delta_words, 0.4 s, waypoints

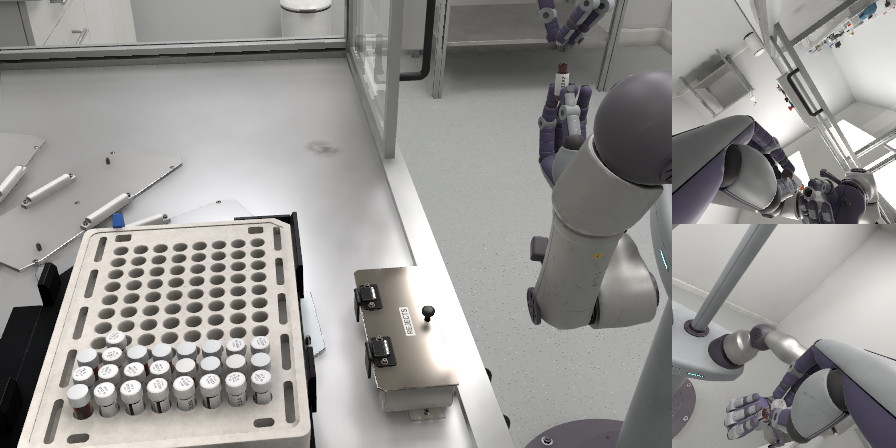R 279 289 828, 4 98 -22, 79 -16 -59, 10, tips 16 36 136, 23 62 138, 5 63 138, -12 58 134. L 284 366 806, -9 -94 33, 8 -33 -94, 1, tips 17 -42 136, 24 -65 139, 5 -55 137, -12 -55 134. Camera 617, 0 57 82, 100 0 0

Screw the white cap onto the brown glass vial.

R down 8 near 2 close 10t502517494i499489496m500494497r500500500 L right 0 close 1t507475489i498531484m500499500r500500500
